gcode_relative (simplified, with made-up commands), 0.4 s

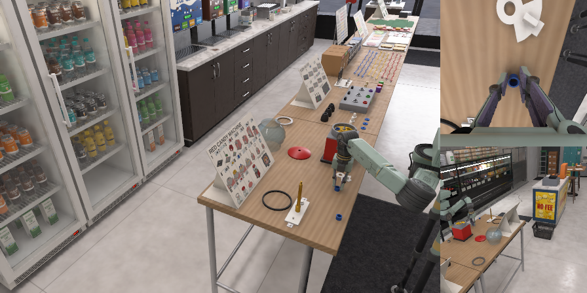R 549 108 30, 0 0 -100, -100 -4 0, 22. Base. Camera 409 1404 998, 44 -73 -53, -87 -50 -3

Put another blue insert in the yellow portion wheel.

G91 G1 X0.0 Y0.0 Z4.0 A0.0 B0.0 C0.0 S11.0
